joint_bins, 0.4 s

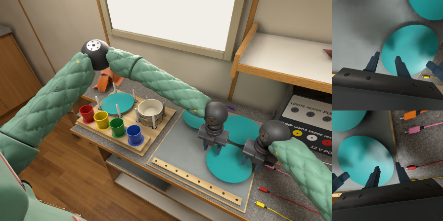R joints 97 74 -95 119 -85 87 -136, 644 -414 68, 0 9 -100, 0 -100 -9, 44. L joints 108 4 -107 98 -74 68 -91, 643 -255 68, 0 -9 -100, 0 -100 9, 44. Torso joints 509. Base. Camera 137 -334 765, 62 37 -69, 49 -87 -3

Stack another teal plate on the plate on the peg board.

123 128 127 128 124 123 128 101 125 126 126 127 125 126 129 102 128 128 128 128
